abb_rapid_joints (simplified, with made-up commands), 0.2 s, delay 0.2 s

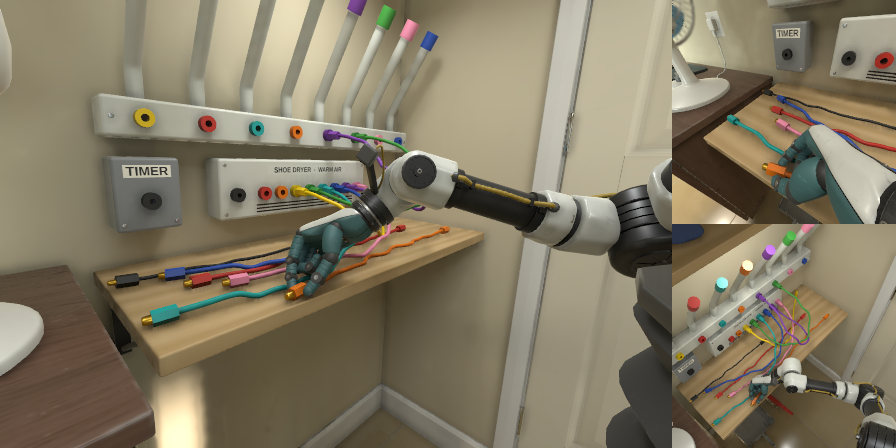R joints 2 43 117 59 -57 37, 479 -271 795, 4 62 -78, 99 -12 -4, 5, tips 16 32 125, 16 61 126, 6 44 71, -10 40 63, -21 39 57. Torso joints 255. Base. Camera 258 113 979, 40 -90 -20, -91 -41 3
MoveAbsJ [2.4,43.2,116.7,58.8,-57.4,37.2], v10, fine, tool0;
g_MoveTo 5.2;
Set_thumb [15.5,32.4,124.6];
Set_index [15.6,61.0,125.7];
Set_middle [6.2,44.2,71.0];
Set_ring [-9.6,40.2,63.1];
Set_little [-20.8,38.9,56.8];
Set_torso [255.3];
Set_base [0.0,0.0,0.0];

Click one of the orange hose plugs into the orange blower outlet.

MoveAbsJ [0.9,44.2,117.5,58.8,-56.4,38.2], v30, fine, tool0;
g_MoveTo 0.0;
Set_thumb [16.3,46.6,120.3];
Set_index [17.7,46.8,121.2];
Set_middle [6.3,44.3,66.6];
Set_ring [-9.6,40.2,59.6];
Set_little [-20.0,39.9,54.2];
Set_base [-0.1,0.0,0.0];
